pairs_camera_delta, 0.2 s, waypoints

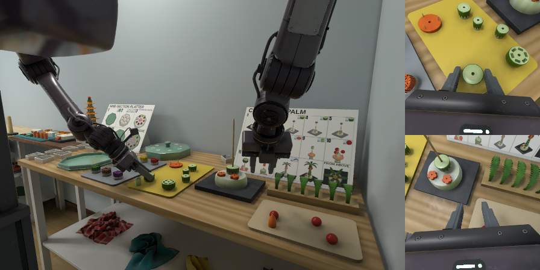R 161 90 586, 10 71 70, 99 3 -16, 36. L -200 145 797, 65 65 39, 38 17 -91, 47. Base. Camera 1095, 0 -98 -18

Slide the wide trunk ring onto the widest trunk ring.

R: position x=+0 y=+0 z=+0 | L: position x=+0 y=+0 z=+0 rotation rx=+0.0 ry=+0.0 rz=-0.1 grip=-10 | base forward=+0 left=+0 turn_left=+0.0
